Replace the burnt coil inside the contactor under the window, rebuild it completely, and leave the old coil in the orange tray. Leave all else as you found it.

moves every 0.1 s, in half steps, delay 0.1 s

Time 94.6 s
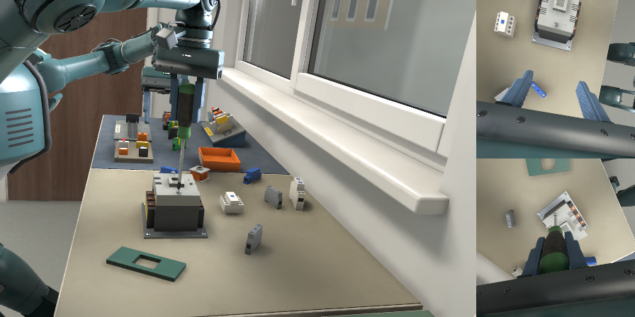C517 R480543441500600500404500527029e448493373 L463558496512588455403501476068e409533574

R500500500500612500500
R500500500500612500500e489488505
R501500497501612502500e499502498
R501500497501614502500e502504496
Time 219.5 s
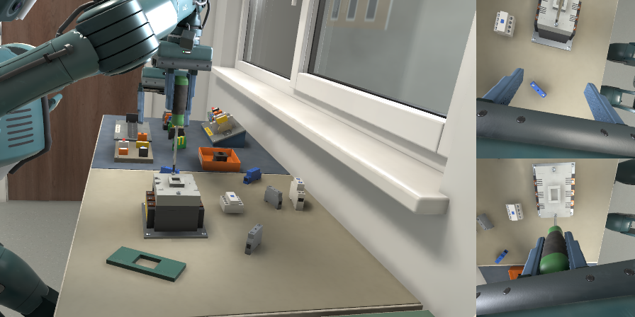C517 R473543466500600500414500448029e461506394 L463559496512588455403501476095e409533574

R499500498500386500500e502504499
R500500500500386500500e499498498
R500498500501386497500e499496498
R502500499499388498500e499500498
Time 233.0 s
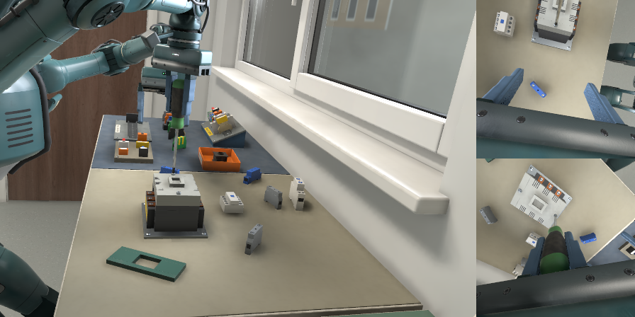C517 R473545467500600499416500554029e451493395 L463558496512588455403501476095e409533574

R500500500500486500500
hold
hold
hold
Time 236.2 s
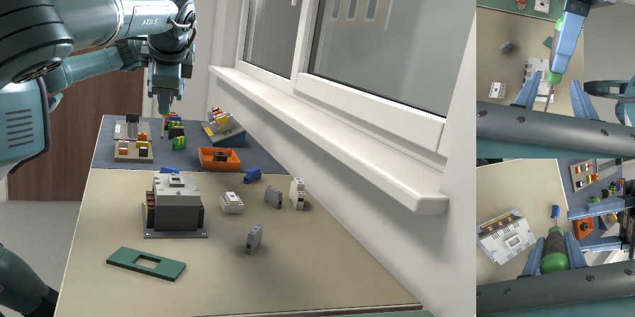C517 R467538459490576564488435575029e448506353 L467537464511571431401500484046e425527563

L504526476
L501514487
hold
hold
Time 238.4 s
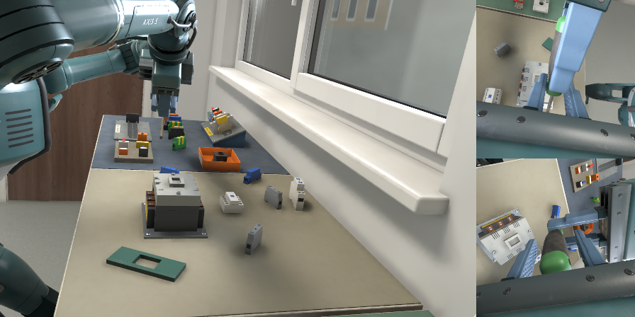C517 R467538459490576564488435575060e448506353 L468542460511571430401501484026e428529560

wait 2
R500498500
R501486490 L499502506
R503468472 L498504515
R506452454 L496504524
R508442438e475500468 L496504524
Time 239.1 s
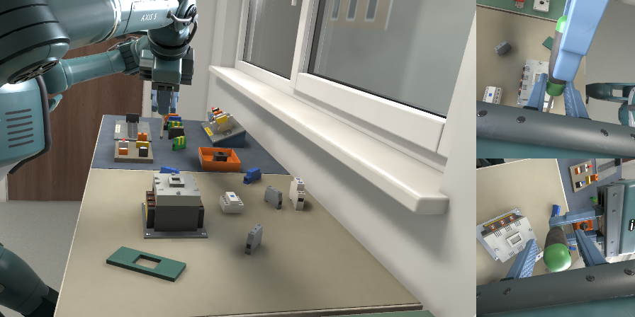C517 R468535456490576564488435575060e447506351 L468543461512571430401501484026e427529562

R507456441500486496500e482504476 L496504524503500501500
R502488458499462487500 L496504524507500500500
R498516471499448479500 L496506531515500502500
R497528473498444478500 L495506541527500504500
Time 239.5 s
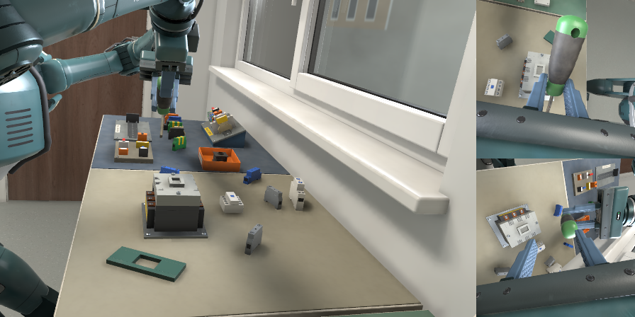C517 R469527444485577562475436573060e444508346 L467544467512572432401501484026e424530564

R499532472498444478500 L493508545532500506500
R499536472499444479500e516516506 L493510549534500505500e496468493
R499536472499444479500 L493508552534500505500
R497534473498444478500 L491506553535500506500
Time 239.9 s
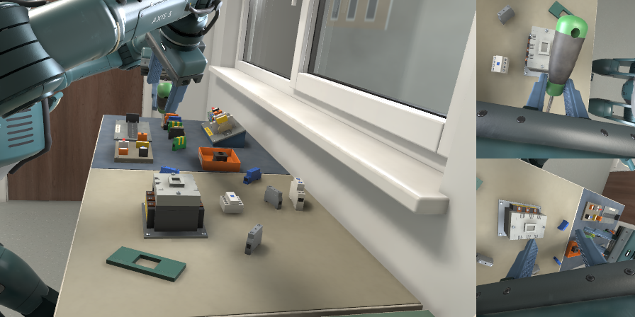C517 R469533438473581553437444554060e448513347 L465546477509586450401501484026e423525564

R499536472498444478500 L492506550535500506500
R501536471498444478500 L493506552535500506500
R501534471499444479500e509510506 L493504552535500504500
R501534471497444481500e507508503 L493504552535500504500
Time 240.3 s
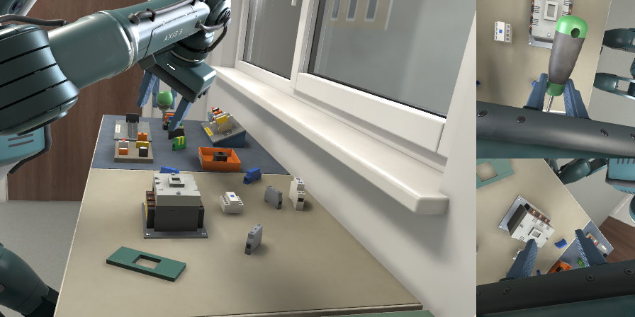C517 R468541432467586539412457521060e451517348 L464547488504596474401500484026e422520562

R502534470498446478500e507510503 L492504548531500504500
R505536471498446478500e504512500 L495504536525500506500
R505536471498444478500e503512498 L496502524517500504500
R503534472499444479500
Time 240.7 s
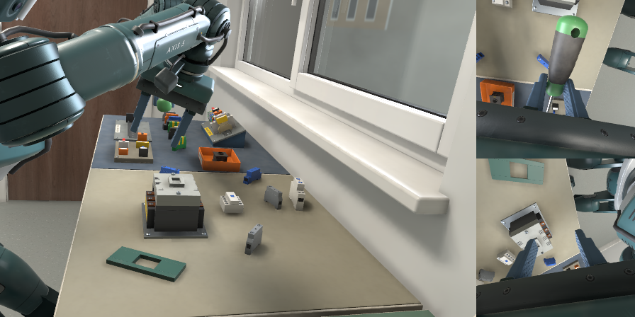C517 R469549425468592523406472482060e453520348 L462548498501600497401501484026e422517560

R503534472499444479500
R505536471498444478500
R506534472498444478500
R506534472499444479500e493512485
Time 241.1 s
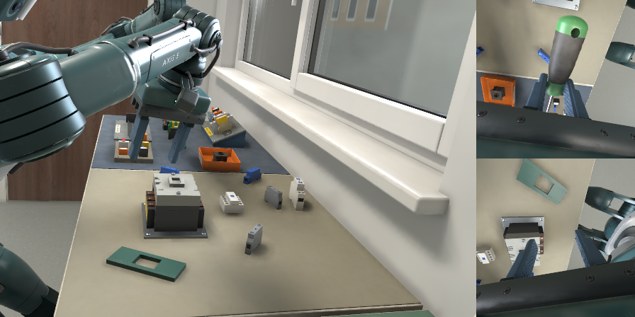C517 R470557419477597510419486443060e453523347 L462548500500600500401501484026e422516560

R506532472499444479500
R504532473498444478500
R506536475499446479500
R508542479498452482500
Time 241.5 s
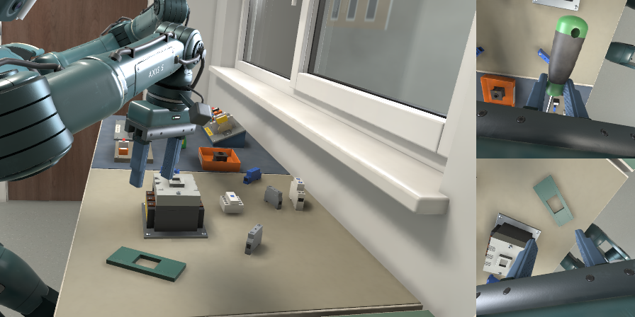C517 R471564413490600501449496414060e451527343 L462548499501600500401501484026e422516560

R505560485499464487500
R503582493e492530484
R501588497e496528490
R499574498500500500500
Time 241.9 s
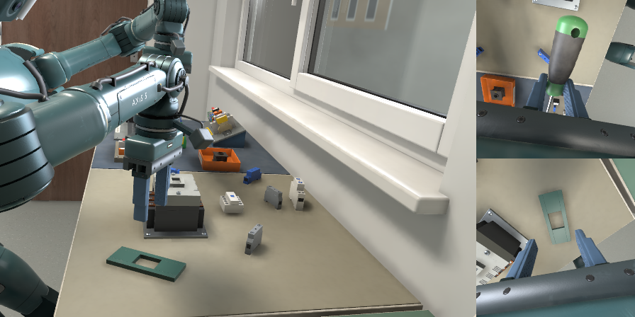C517 R473578409500600500473500404060e449533338 L462548499501600500401501484026e422516560

R497548499
R498520501
hold
hold
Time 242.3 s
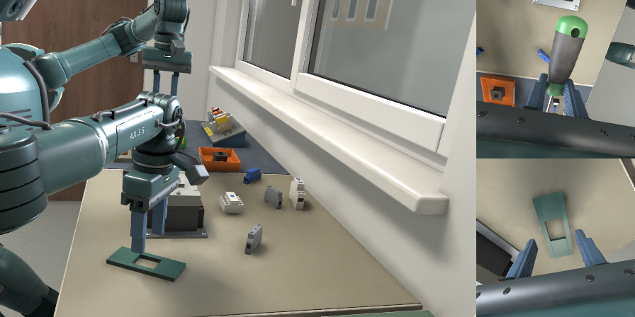C517 R472589409500600500473499404060e449537338 L462548499500600500401500484026e422516560

hold
R502526499
R501552497
R499552498
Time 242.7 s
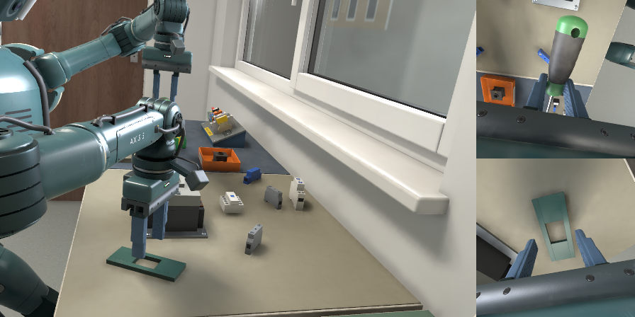C517 R473593409500600500473500404060e449538338 L462548500501600500401501484026e422516560

R500538500
R500520500
hold
hold
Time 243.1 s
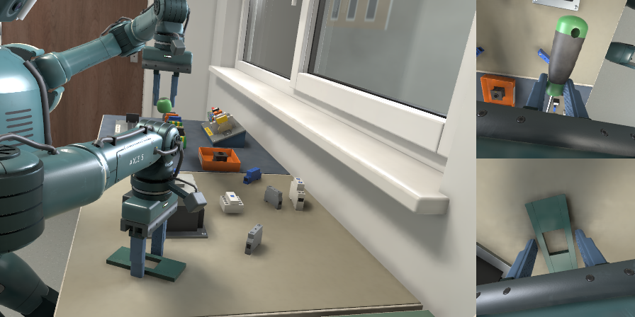C517 R473600409500600500473500404060e449542337 L462548499501600500401501484026e422516560

R500500500500500500485
hold
hold
hold
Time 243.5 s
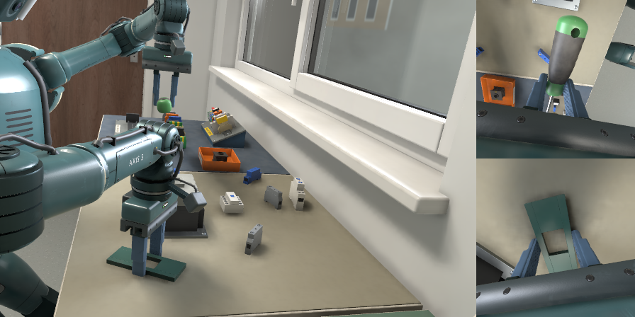C517 R473600409500600500473500404049e449542337 L462548499501600500401501484026e422516560

R500496500
R500484500500500500494
R500466500
R500440500
R500416500e498460504
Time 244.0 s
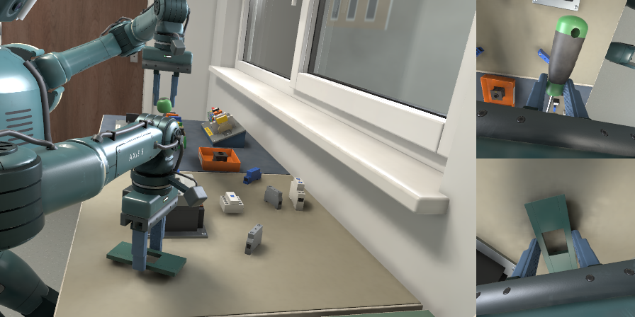C517 R473596409500600500473500404049e449541337 L462548499500600500401500484026e422516560

R500400500
R500400504500502500500
R502420525500516500500
R505446549498532501500
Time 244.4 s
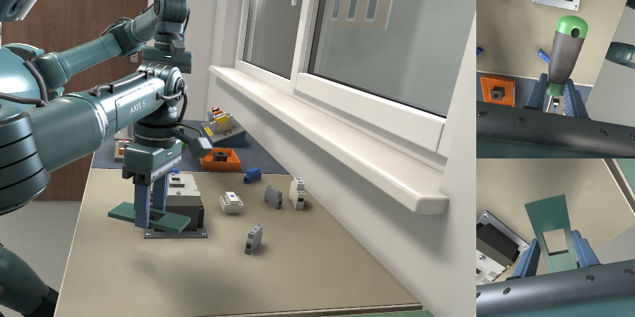C517 R473576409500600500472500404049e449532338 L462548499500600500401500484026e422516560

R509470570498546501500
R509488585500556500500e541468569
R509496589502560499500e537468574
R509496589502562499500e532472577
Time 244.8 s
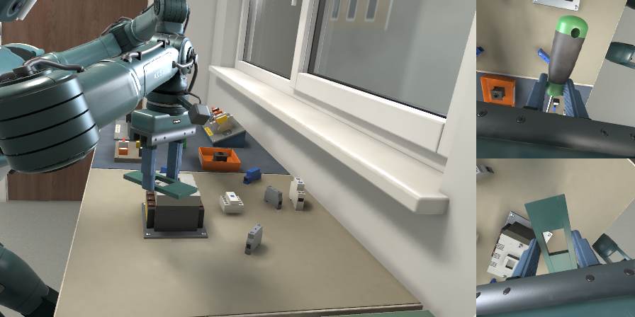C517 R474568424500600499442499418049e457525352 L462548499501600500401501484026e422516560

R509494589502562499500e528476582
R511496588500560500500e524478582
R509506582500556500500e520484580
R507520571502548499500e515494564
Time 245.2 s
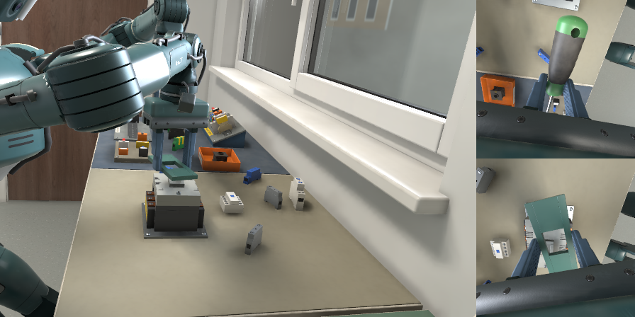C517 R476567444500600499412499453049e463519370 L462548499500600500401500484026e422516560

R505538542502530499500
R501548513
R499534498
hold
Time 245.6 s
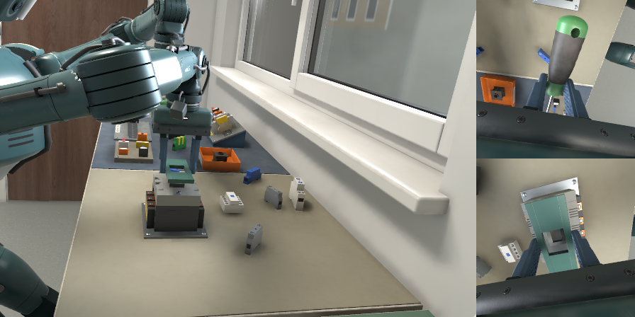C517 R477574454500600499403500475049e466520379 L462548500501600500401501484026e422516560

hold
R500500500
hold
R500502500
R500504500
R500506500
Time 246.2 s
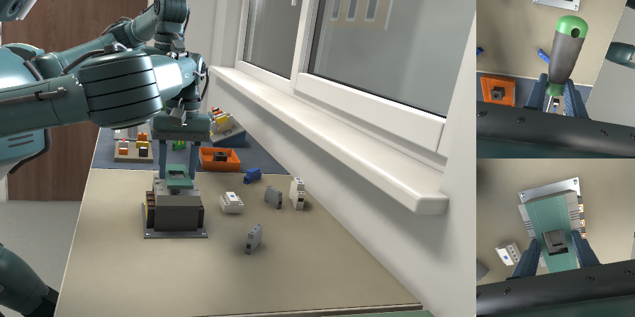C517 R477576453500600500403500475049e466521379 L462548499500600500401500484026e422516560

R500508500
R499506498
R498504497
R501504497
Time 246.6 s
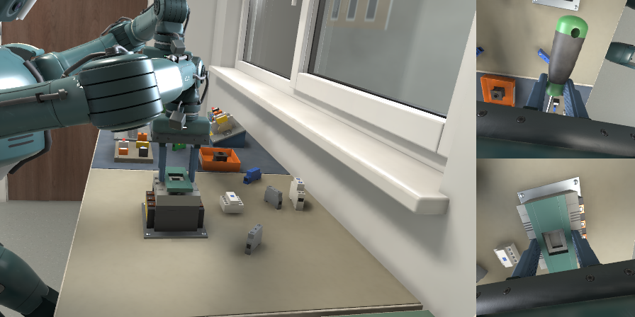C517 R477577453500600499403500475049e467522379 L462548500500600500401500484026e422516560

R500506500
R500508500
R500508500
hold
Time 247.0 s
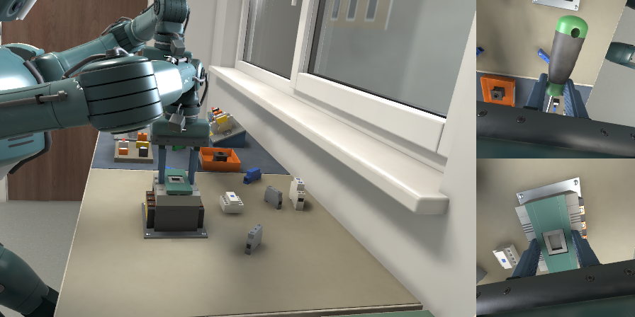C517 R477579453500600500403500475049e467523378 L462548499501600500401501484026e422516560

R500502500
hold
hold
R500502500500500500511
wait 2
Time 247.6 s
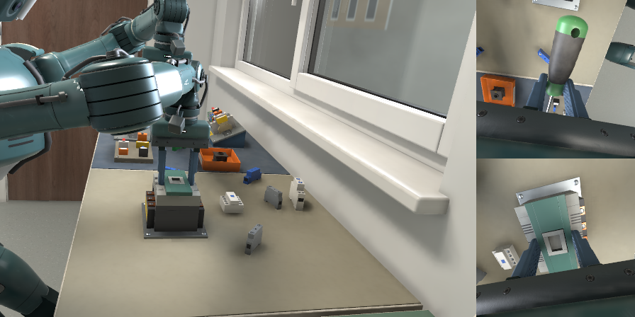C517 R477579453500600500403500475049e467523378 L462548499501600500401501484026e422516560

hold
R500486500
R500458500
R517446513e494472516
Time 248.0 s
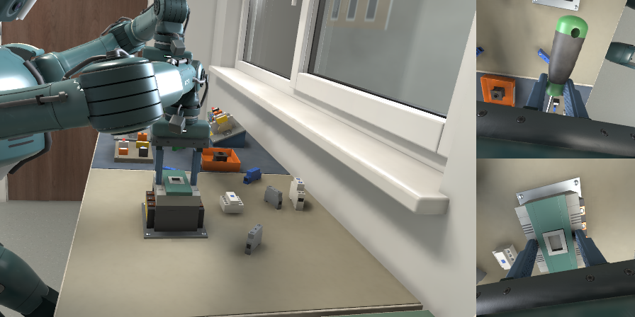C517 R477578453500600499403500475060e467523378 L462548499500600500401500484026e422516560

R546458535
R571476552
R581492560
R583500561
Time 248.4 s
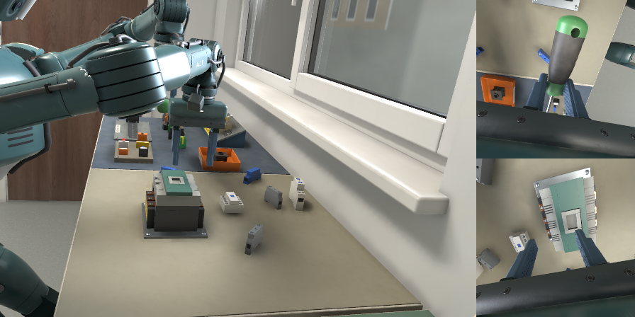C517 R486569460500600500403499475060e467519387 L462548499501600500401501484026e422516560

R586502561
R573520551e493520590
R549552536e496530557
R529570520e504536528
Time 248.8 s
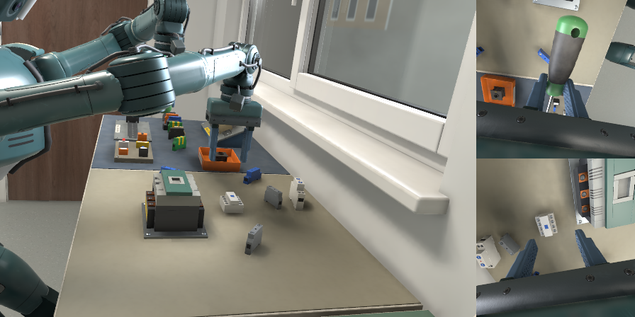C517 R503571473499600499403499475060e467524408 L462548500500600500401501484026e422516560

R513570506
R503550501
R500520500
hold
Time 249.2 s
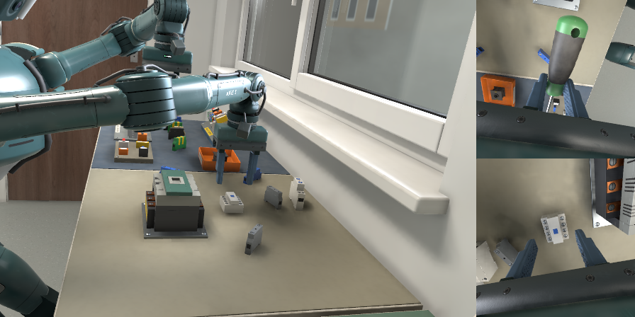C517 R507584475499600500403499475060e468531411 L462548499501600500401501484026e422516560

hold
R500500500
R500504500500500500495
R500520500
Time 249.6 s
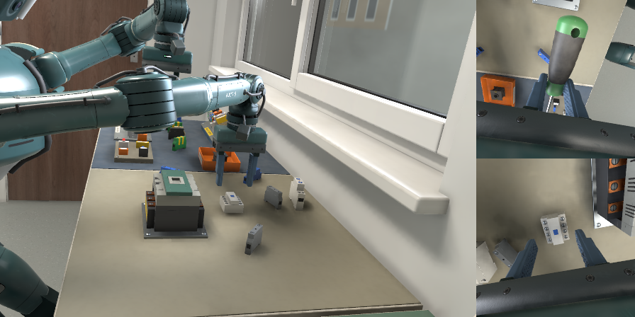C517 R507584475500600500403500475060e468531411 L462548499500600500401500484026e422516560

R500538500500502500500
R499550498
R499550498
R500540500
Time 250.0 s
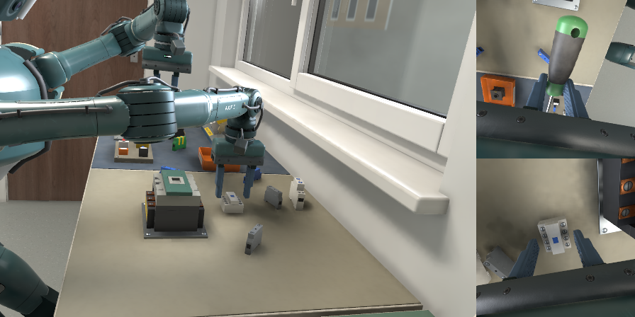C517 R507593475500600500403500476055e469535410 L462548499501600500401501484026e422516560

R502526499
R500512500
R500504500
hold
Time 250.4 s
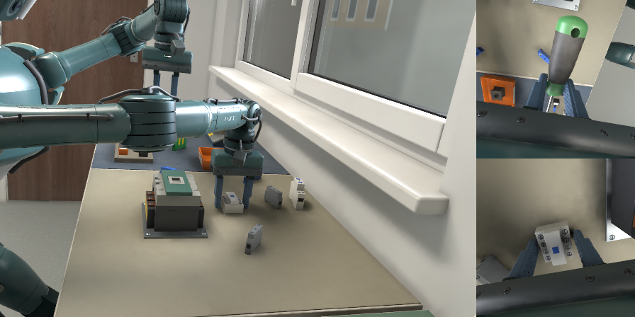C517 R507598475500600500403500476055e469538410 L462548499501600500401501484026e422516560

hold
R500498500500500500460
R500498500500500500460
R500500500500500500460
R500500500500500500460
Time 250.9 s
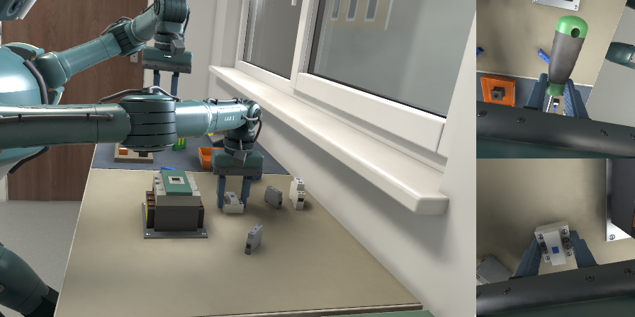C517 R507598475500600500403500476044e469538410 L462548499501600500401501484026e422516560

R500498500500500500490
R500486500500500500490
R500468500500500500490e498478504
R500444500e495466503
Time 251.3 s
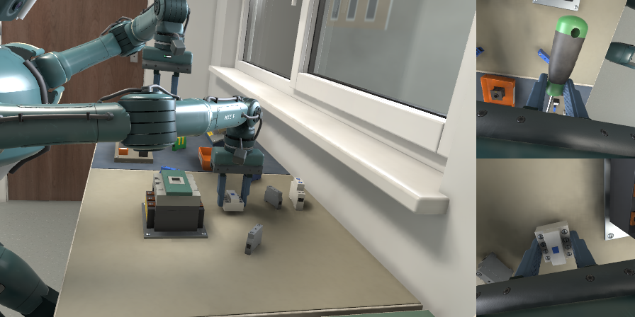C517 R507596475500600500403500476043e469538410 L462548499500600500401500484026e422516560

R500422500e493462504
R500406500e490458506
R496404498e488454507
R481416488e491454486
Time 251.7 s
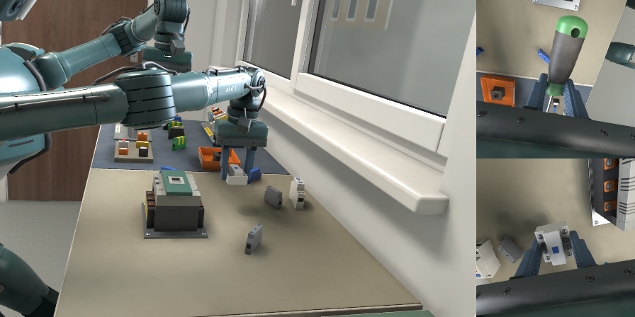C517 R507578475500600500403500476043e467529411 L462548499500600500401500484026e422516560

R463432476e496456460
R443458458
R426482447
R420492442
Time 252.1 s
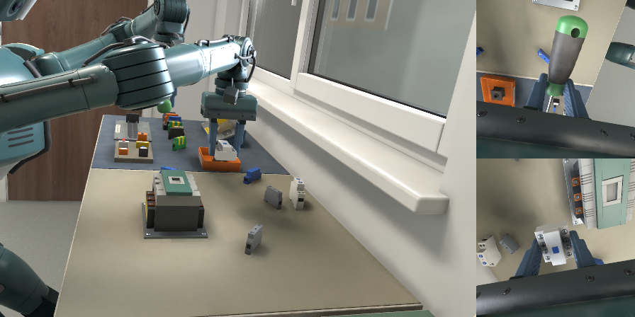C517 R497566468501600500403500476043e466520402 L462548500500600500401500484026e422516560

R419496443e494486416
R422508445e491490425
R432522453e492500439
R461538472e501514464
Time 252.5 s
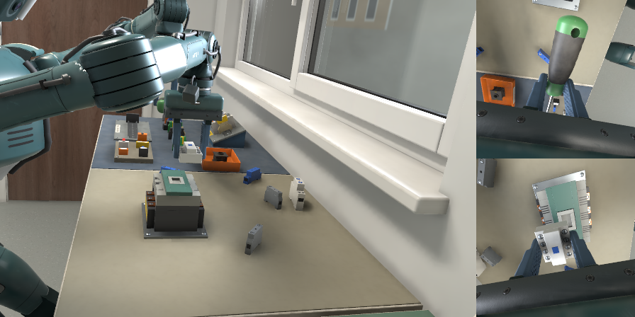C517 R480566456501600500403501476043e466517384 L462548499500600500401500484026e422516560

R487546491e506520487
R499534498e505514497
R500512500
hold
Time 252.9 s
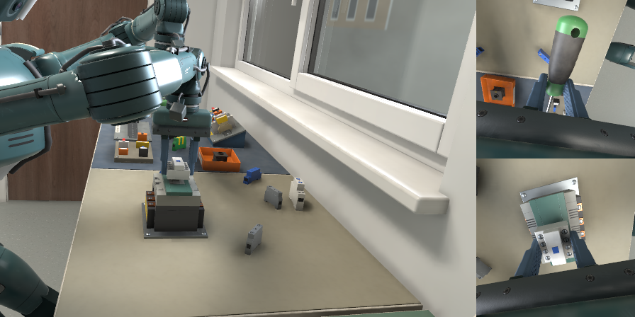C517 R477573453500600499403500476043e466520379 L462548500500600500401500484026e422516560

hold
R500504500
R498506501
R498508501
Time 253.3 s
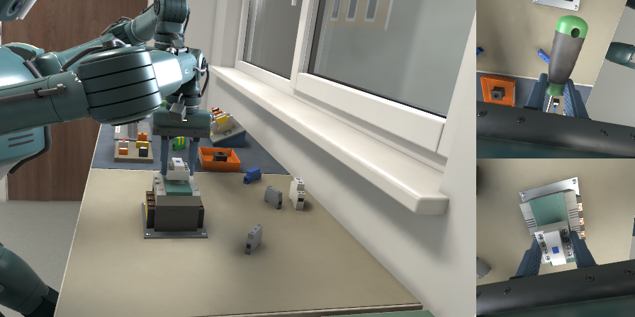C517 R477574454500600500403500476043e466520379 L462548499501600500401501484026e422516560

R500510500
R500512500
R500510500
hold
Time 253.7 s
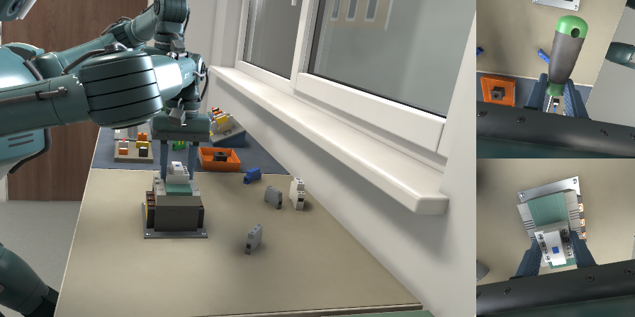C517 R477576454500600500403500476043e467521379 L462548499501600500401501484026e422516560

R500506500
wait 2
R500510500
R500516500
R500522500
R499526498
R499532498
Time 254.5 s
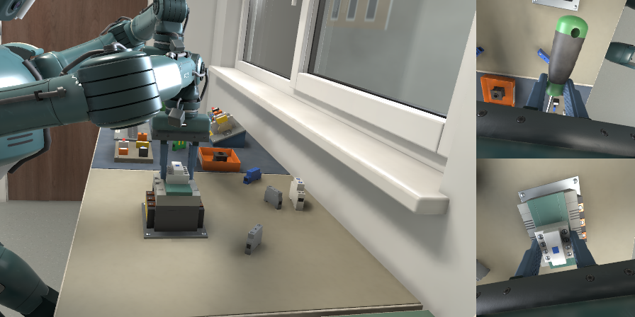C517 R477576454501600500403501476043e467521379 L461548499501600500401501484026e422516560

R499538498
hold
hold
R500526500
R500518500
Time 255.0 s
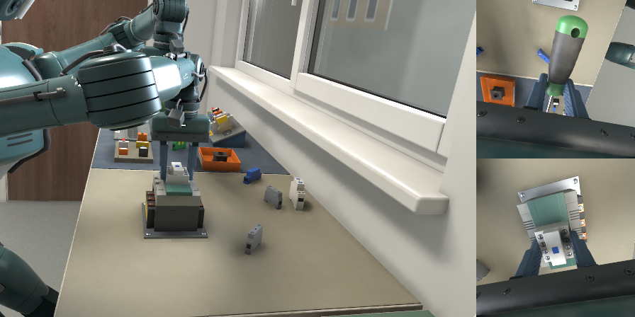C517 R477576454501600500403501476043e467522379 L461548499501600500401501484026e422516560

R499508498
R499500498
R499498498
hold
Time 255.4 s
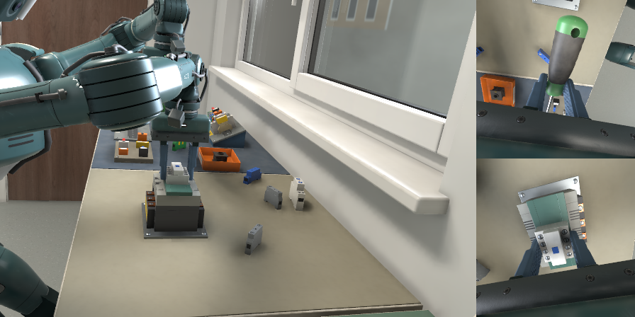C517 R477576454501600500403501476043e467522378 L462548500500600500401500484026e422516560

hold
hold
R499498498499500503512
hold
R500498500
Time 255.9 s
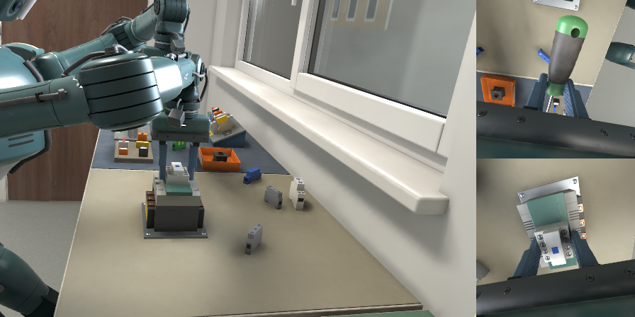C517 R477576453500600500403500476051e467522378 L462548499501600500401501484026e422516560

hold
R500484500 L506502498500492500500
R500456500e491474501 L517506497500476500500
R501436490500504500500 L530512495500460500500
